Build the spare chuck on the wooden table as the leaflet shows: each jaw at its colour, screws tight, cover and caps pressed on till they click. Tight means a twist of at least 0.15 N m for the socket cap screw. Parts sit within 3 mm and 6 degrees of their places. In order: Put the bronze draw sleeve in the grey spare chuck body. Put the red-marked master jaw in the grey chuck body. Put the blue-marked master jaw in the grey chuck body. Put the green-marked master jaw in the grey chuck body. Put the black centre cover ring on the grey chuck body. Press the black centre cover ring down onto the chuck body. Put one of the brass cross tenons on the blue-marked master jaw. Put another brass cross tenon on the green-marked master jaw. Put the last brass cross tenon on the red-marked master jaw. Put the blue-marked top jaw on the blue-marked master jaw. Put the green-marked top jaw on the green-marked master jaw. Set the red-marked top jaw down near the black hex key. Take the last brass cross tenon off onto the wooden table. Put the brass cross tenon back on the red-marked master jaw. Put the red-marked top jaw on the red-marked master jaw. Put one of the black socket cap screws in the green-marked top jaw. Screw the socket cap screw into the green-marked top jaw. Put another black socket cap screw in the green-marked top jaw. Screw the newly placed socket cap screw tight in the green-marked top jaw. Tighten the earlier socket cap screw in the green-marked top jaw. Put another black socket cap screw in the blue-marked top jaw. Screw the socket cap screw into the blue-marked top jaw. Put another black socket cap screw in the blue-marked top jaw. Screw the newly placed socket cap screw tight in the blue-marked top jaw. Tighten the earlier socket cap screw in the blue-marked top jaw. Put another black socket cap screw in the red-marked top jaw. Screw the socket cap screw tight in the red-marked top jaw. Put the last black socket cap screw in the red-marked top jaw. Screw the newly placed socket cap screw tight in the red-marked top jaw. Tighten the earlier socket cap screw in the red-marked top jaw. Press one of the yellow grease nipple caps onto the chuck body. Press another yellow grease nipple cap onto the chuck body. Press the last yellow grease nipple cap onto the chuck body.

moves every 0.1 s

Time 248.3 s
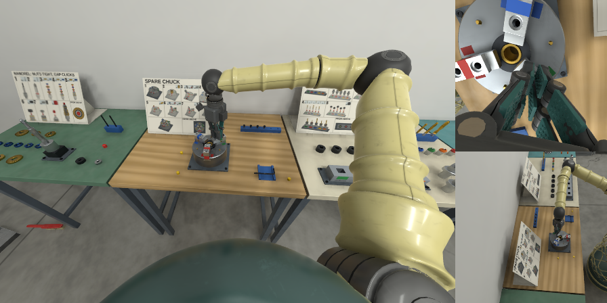C545 R489610390500600500555500583004e605538364 E485545

R500500499500522500500e499496499
R500500499500546500500e498492498
R500500500500552500500e497491498
R500500500500552500500
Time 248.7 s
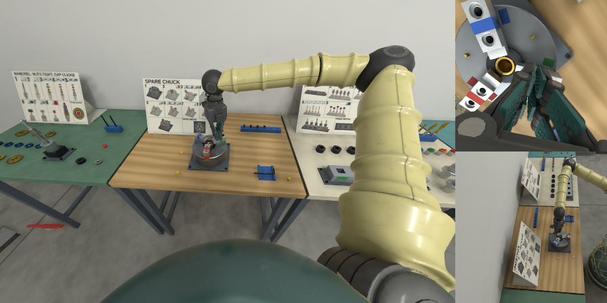C545 R489610390500600500595500532003e605535364 E485545

R500500500500552500500e498487496
R500500500500532500510
R500500500500491500505e500503501
R500500500500460500500e502510503
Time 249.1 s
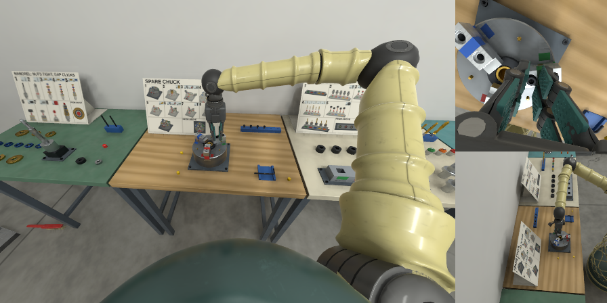C545 R490610390500600500599500514012e604532363 E485545

R500501500500449500500e503514504
R499500500501447500500
R499501499501447500500e502511503
R499500499500457499489
